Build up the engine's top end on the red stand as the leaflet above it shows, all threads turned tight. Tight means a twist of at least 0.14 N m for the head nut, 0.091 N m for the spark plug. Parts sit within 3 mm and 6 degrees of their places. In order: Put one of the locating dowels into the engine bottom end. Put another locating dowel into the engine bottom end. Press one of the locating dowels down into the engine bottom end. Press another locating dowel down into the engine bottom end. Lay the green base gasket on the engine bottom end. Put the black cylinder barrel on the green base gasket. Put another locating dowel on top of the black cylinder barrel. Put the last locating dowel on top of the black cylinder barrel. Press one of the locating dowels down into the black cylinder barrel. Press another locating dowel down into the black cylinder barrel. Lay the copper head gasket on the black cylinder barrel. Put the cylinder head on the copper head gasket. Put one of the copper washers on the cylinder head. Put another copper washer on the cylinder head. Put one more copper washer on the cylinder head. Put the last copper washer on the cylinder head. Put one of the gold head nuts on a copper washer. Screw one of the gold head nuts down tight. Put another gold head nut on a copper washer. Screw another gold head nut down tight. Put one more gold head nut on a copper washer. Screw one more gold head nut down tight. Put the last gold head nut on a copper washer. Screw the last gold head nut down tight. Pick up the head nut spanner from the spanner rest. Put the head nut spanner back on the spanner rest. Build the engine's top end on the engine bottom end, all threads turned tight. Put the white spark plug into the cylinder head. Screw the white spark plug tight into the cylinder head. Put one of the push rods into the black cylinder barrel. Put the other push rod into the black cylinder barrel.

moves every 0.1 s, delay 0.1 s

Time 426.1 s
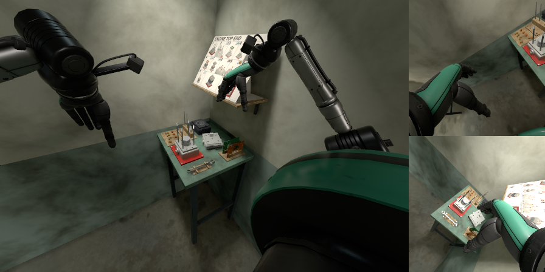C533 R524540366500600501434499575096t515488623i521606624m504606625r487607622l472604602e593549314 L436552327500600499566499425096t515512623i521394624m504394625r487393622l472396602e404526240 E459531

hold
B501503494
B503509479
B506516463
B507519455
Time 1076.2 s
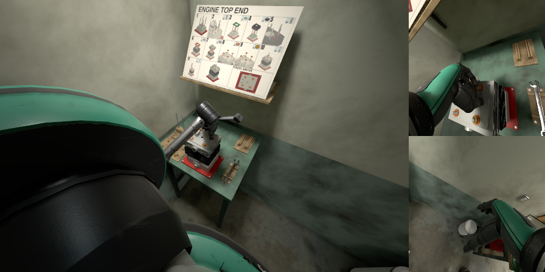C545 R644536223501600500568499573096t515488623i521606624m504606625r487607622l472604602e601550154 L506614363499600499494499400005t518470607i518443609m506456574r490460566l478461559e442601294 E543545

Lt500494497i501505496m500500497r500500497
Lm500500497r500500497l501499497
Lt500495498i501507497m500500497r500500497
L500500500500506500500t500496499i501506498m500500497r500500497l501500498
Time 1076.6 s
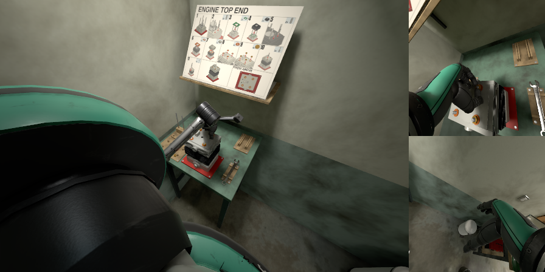C545 R644536223501600500568499573096t515488623i521606624m504606625r487607622l472604602e601550154 L506614363499600500494499400002t518467606i518442608m506456571r490460563l479460557e442601294 E543545

L500500500500517500500t501497499i501505498m500500497r500500497l500500498
L500501501500531500500t501499499i501504498m500500497r500500497l500500498
L500501501500545500500t501498499m500500497l500499498
L500501501500553500500i501505498r500499498
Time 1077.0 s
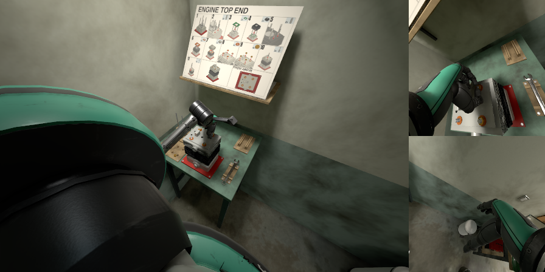C545 R644536223501600500568499573096t515488623i521606624m504606625r487607622l472604602e601550154 L507614363499600499464499407002t518466606i519442608m506456567r490460560l479460554e436599295 E543545

L501501501500557500500t500497498i501506497m500499498l500499499
L501501501500557500500m500499498r500499498l500499498e482476524
L501501500499557499500t500496498i501507496m500499498
L501501500499557499500t501496498r499499498
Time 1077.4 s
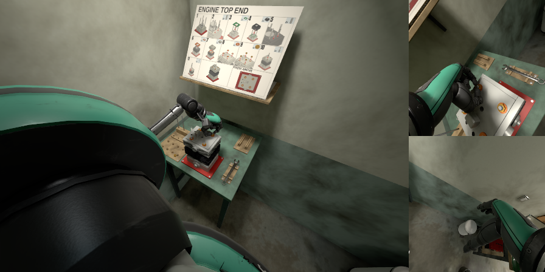C545 R644536223501600500568499573096t515488623i521606624m504606625r487607622l472604602e601550154 L507614363498600500408498460002t517466606i519442608m506455564r490459558l478459552e425589302 E543545

L501501500500557499500m500500499e515482534
L501500500500551499500r500499499
L500500500500541499500
L500500500500526500500
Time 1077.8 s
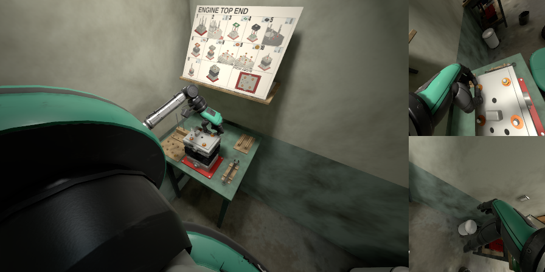C545 R644537223501600500568499573096t515488623i521606624m504606625r487607622l472604602e601550154 L508614363500600500406500533002t518466606i518442608m506455563r490458556l478458551e429582315 E543545

L499500500500512500500
hold
Lt500498499i501505497r499499500
Li501506497
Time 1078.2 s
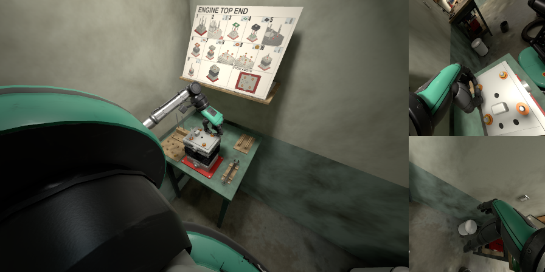C545 R644537223501600500568499573096t515488623i521606624m504606625r487607622l472604602e601550154 L508614363500600500412500548002t518466606i518442608m506455563r490457556l478459551e433580319 E543545

Lt500497499i501507497
Lt500496498i501508496
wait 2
Lt501498499i501504498
Lt501500500i500501500
Lt500501500i500499500
Lt500502500i500498500
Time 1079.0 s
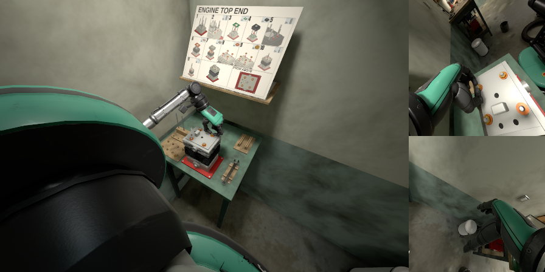C545 R644537223501600500568499573096t515488623i521606624m504606625r487607622l472604602e601550154 L508614363500600500412500548002t518466606i518442608m506455563r490457556l478459551e433580319 E543545

Lt500503501i500498500
Lt500504500i500497500
Li499494499m500501504r500502503l500500502
Lm500502507r500501503l500501503
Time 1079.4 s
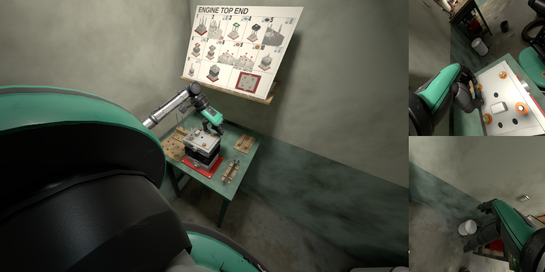C545 R644537223501600500568499573096t515488623i521606624m504606625r487607622l472604602e601550154 L508614363500600500412500548008t518470606i518438608m506455563r490457556l478459551e433580319 E543545

Li500498500m500502507r500502507l501502506
Lm500500506
L500500500500494500500i500501500m500499504r500500503l500500503
L500500500500484500500m500499503r500500502l500500502
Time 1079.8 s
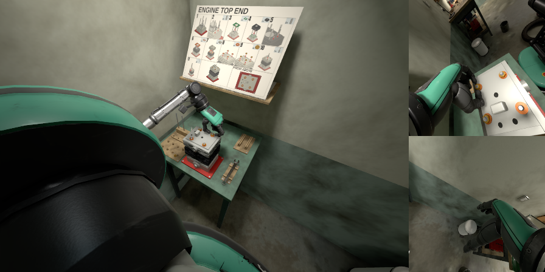C545 R644537223501600500568499573096t515488623i521606624m504606625r487607622l472604602e601550154 L508614363500600500412500547010t518471606i518435608m506457572r490460563l479461557e433580319 E543545

L499500500500469500500r500500502
L498500500500455500500
L498500499500447500500l501500501e480514468
L499499499500444500500
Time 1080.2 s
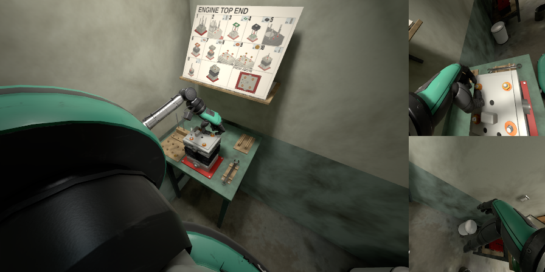C545 R644537223501600500568499573096t515488623i521606624m504606625r487607622l472604602e601550154 L507615363499600500400499500010t518471606i518435608m506456574r490459565l478461559e426583312 E543545

L499499499500443500500e498520470
L499500500500443500500
L499500499500443500500
L500500499501443501500
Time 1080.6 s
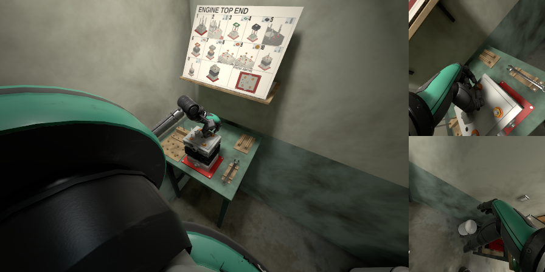C545 R644537223501600500568499573096t515488623i521606624m504606625r487607622l472604602e601550154 L507614363499600499430499428010t518471606i518435608m506456574r490459566l479461559e424590300 E543545

L500499499501449501500
L501499499500459501500
L501499499500474501500t500495500i501505500
L501500499500488501500
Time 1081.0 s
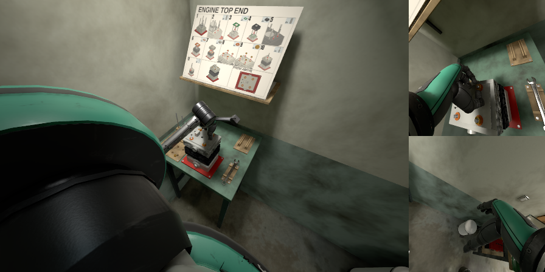C545 R644537223501600500568499573096t515488623i521606624m504606625r487607622l472604602e601550154 L506614363500600499489499401010t518471606i518435608m506456574r490459566l479461559e436598296 E543545

Li501505500
Lt499499500i500505500
Lt500504500i500505500
Lt500502500i500501499
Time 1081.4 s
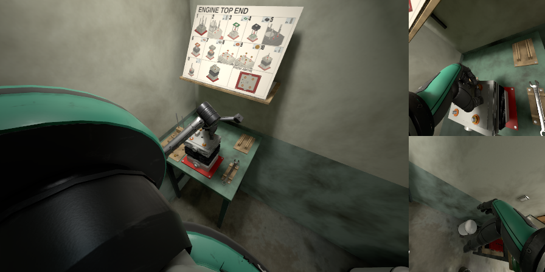C545 R644536223501600500568499573096t515488623i521606624m504606625r487607622l472604602e601550154 L507614363499600500494500400003t518467606i518442608m506456574r490459566l479461559e439599296 E543545

Lt500499499i500502498m500500499r500500499l500500499
Lt500495498i501504497m500500497r500500497l500500497
Lt500495498i501505497
Lt500495498i501506497m500500497r500500497l501500497
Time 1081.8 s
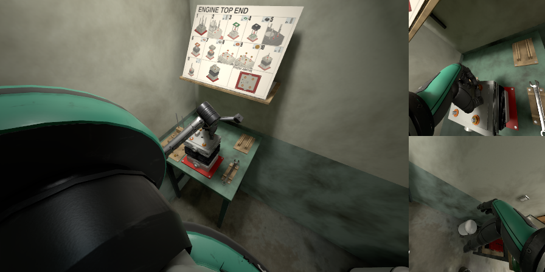C545 R644537223501600500568499573096t515488623i521606624m504606625r487607622l472604602e601550154 L506614363499600499494499400002t518467605i518442607m506456572r490459564l479461557e439599296 E543545

L500500500500506500500m500500497r500500497
L500500500500517500500t501495498m500500497l501499498
L500500501500531500500m500500497r500499497l500499498
L500501501500545500500m500500497l500500498
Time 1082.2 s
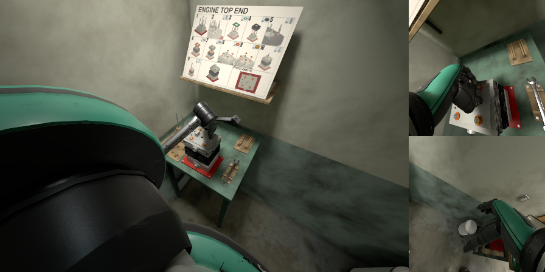C545 R644537223501600500568499573096t515488623i521606624m504606625r487607622l472604602e601550154 L507614363499600500479499402002t517466606i518442607m506456568r490459561l479460555e436598297 E543545

L500501501500553500500m500500497r500499497l500500498
L501501501500556500500e473476515
L501501501499557499500m500499497r500499498l500499498
L501501500499557499500e494478526
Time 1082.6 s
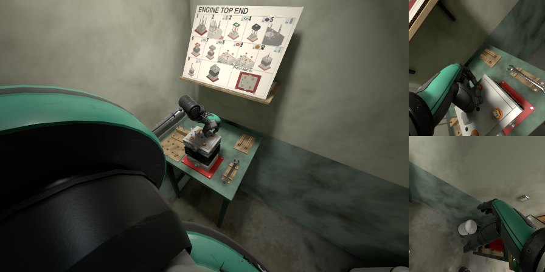C545 R644537223501600500568499573096t515488623i521606624m504606625r487607622l472604602e601550154 L507614363498600500418498442002t517466606i518442607m506456565r490458557l479460552e424590301 E543545

L501501500500557499500
L501501500500557499500e517485532
L501501500500551499500
L501500500500541500500
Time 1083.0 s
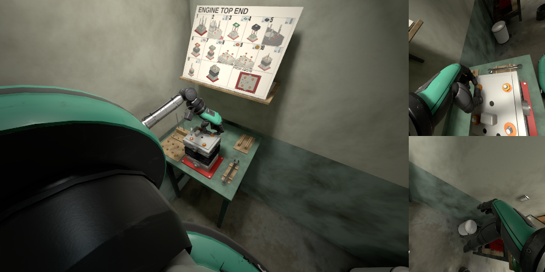C545 R644537223501600500568499573096t515488623i521606624m504606625r487607622l472604602e601550154 L508614363499600500402499518002t518466606i518442607m506455563r490458557l478459551e425582313 E543545

L500500500500527500500
hold
L499501500499503500500
hold
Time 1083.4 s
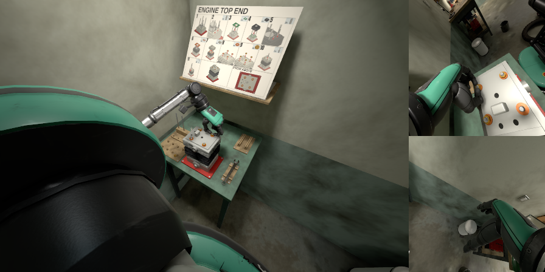C545 R644537223501600500568499573096t515488623i521606624m504606625r487607622l472604602e601550154 L508614363500600500412500548002t518466606i518442607m506455563r490458557l478459551e432579320 E543545

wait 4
Lt500498499i501503499
Lt501500500i500501500
Lt500501500i500499500
Lt500502500i500498500
Lt500503501i500497500
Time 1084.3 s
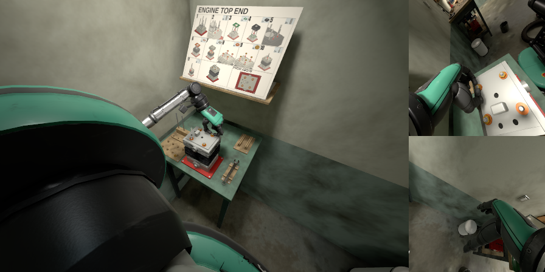C545 R644537223501600500568499573096t515488623i521606624m504606625r487607622l472604602e601550154 L508614363500600499412500548003t518466606i518441608m506455563r490458557l478459551e432579320 E543545

Lt500503500
Lt500503500i499497500
Li499497500m500500501r500500501l500500501
Lm500501505r500501502l500500503
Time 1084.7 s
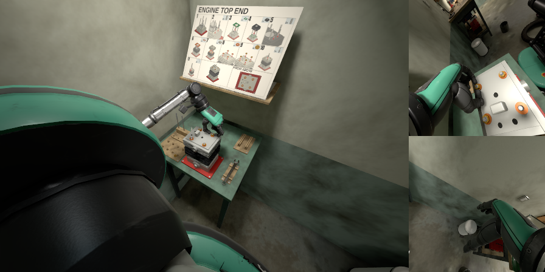C545 R644537223501600500568499573096t515488623i521606624m504606625r487607622l472604602e601550154 L508615363500600499412500548009t518470606i518437608m506455563r490458557l478459551e432579320 E543545

Lm500502507r500502506l500501503
L500499500500494500500m500501507r500500504l501502505
L500499500500484500500m500500506r500500503l501501504
L499500500500469500500r500500502l500500503
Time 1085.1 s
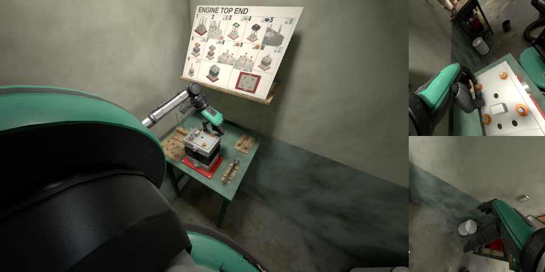C545 R644537223501600500568499573096t515488623i521606624m504606625r487607622l472604602e601550154 L508614363499600499410500543009t518471606i518436608m506457571r490459562l478461556e432579319 E543545

L498500500501455501500r500500502l500500502
L497500500501447501500m500500501r500500502e477512469
L498499499500444500500r500500502
L499500499500443499500l501500501e496520470
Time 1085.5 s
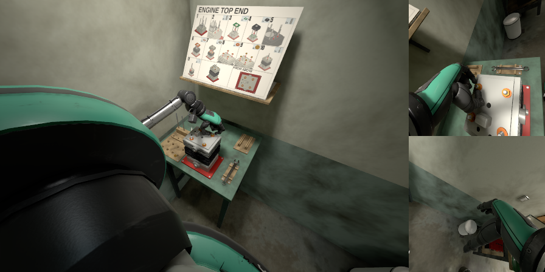C545 R644537223501600500568499573096t515488623i521606624m504606625r487607622l472604602e601550154 L507615363498600500402498481009t518471606i518436608m507457574r490459564l478461559e423582310 E543545

L500500499501443500500r500501501
L499500500501443500500r500501501l500500501
L499499499500443500500
L500499499500449500500
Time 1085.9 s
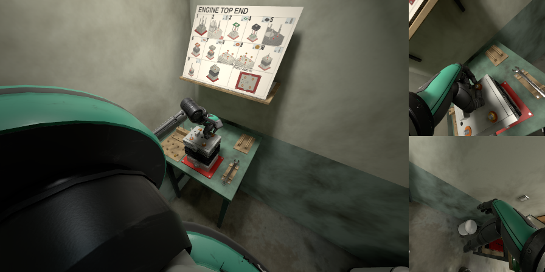C545 R644537223501600500568499573096t515488623i521606624m504606625r487607622l472604602e601550154 L506614363499600499446499416009t518471606i518436608m507457574r490460566l479461560e424590300 E543545

L501499499500459501500
L501500499500474501500t500495500i501505500
L500500499500488501500
Li501505500
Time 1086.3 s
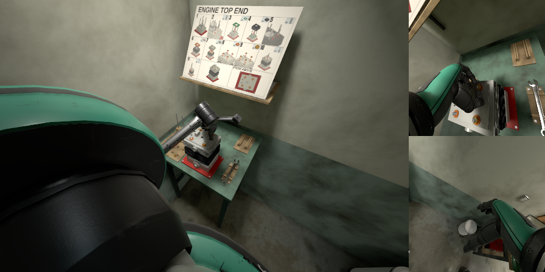C545 R644537223501600500568499573096t515488623i521606624m504606625r487607622l472604602e601550154 L506614363500600500493500400006t518468606i518438608m507457574r490460566l478461560e436597298 E543545

Lt499499500i500505500
Lt499503500i500505500
Lt500501500i500501499
Lt500498499i500502498m500500499r500499499l500500498
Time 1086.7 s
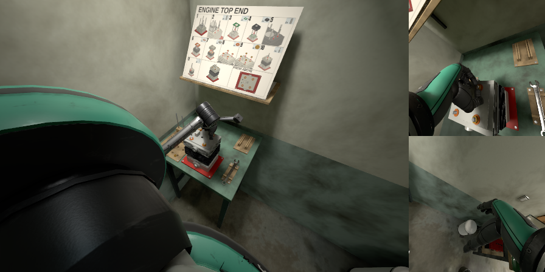C545 R644537223501600500568499573096t515488623i521606624m504606625r487607622l472604602e601550154 L506614363499600500494500400003t517468606i518443609m507457574r490460566l478461560e437597298 E543545

Lt501496498i501503497m500500497r500500497l501500497
Lt500495498i501505498
Lm500500497r500500497l501499497
L501500500500506500500i501507497m500500497r500500497
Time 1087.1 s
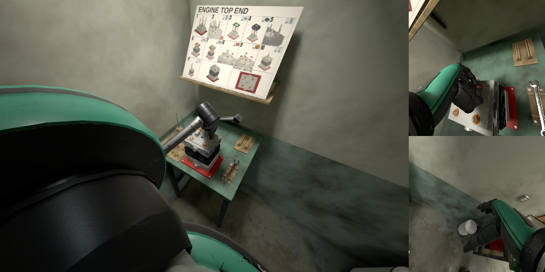C545 R644537223501600500568499573096t515488623i521606624m504606625r487607622l472604602e601550154 L506614363499600500494500400002t518466606i519442608m507457571r490460563l479461557e437597298 E543545

L501501500500516500500t500495498m500500497r500500497l500500498
L500501501500531500500t501495498m500500497r500500497l500500498
L500501501500545500500
L500501501500554500500m500500497r500499497l500499498
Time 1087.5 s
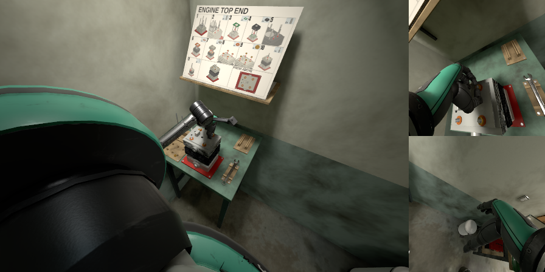C545 R644537223501600500568499573096t515488623i521606624m504606625r487607622l472604602e601550154 L507614363499600499464499407001t517466606i518442608m507457567r490460560l479460554e432595298 E543545

L501501501500557500500e473474515
L501501500500557500500
L501501500500557499500m500499498r499499499l500499499e495478525
L501501500499557499500
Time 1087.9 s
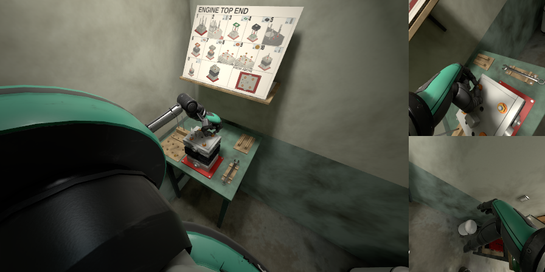C545 R644537223501600500568499573096t515488623i521606624m504606625r487607622l472604602e601550154 L507614363498600500408498460001t517466606i518442608m507457565r491459557l479459552e421585305 E543545

L501501500499557499500
L501501500500551499500m500499499r500499499l500500499
L501501499500541499500
L500501499500527500500
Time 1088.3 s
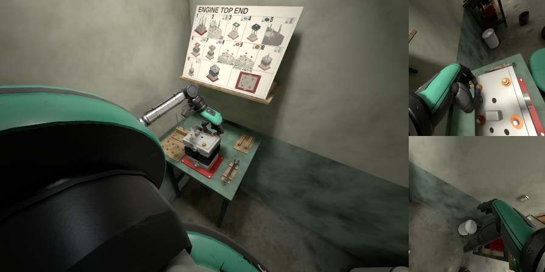C545 R644537223501600500568499573096t515488623i521606624m504606625r487607622l472604602e601550154 L508614363500600500405500533002t517466606i518442608m507455563r490458556l478458551e426578317 E543545

hold
L499501500500503500500
hold
hold
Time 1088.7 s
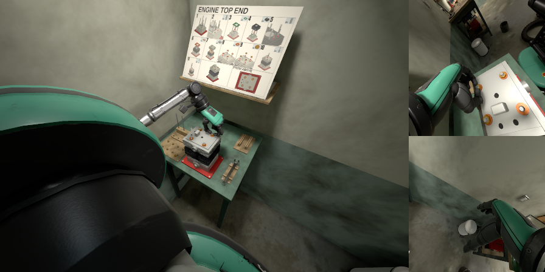C545 R644537223501600500568499573096t515488623i521606624m504606625r487607622l472604602e601550154 L508614363500600500412500548002t517466606i518442608m507455562r490458556l478458551e430577321 E543545

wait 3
Lt501498499i501504498
Lt501500500i500501500
Lt500501500i500499500
Lt500502500i500498500
Lt500503501i500497500
Lt500503500i500497500
Lt500503500i499496500
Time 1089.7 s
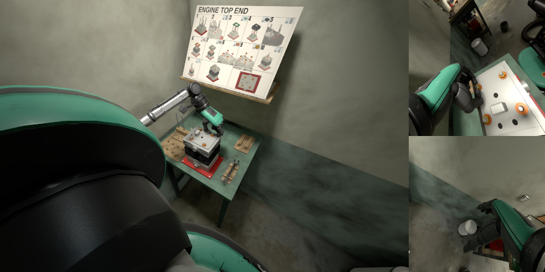C545 R644537223501600500568499573096t515488623i521606624m504606625r487607622l472604602e601550154 L508614363500600500412500548006t517468606i518439608m507455562r490458556l478458551e430577321 E543545

Li499496500m500501504r500502502l500501501
Lm500501506r500502506l501502505
Lm500500506r500501506l500501504
L500499500500494500500m500500506r500500504l500501503
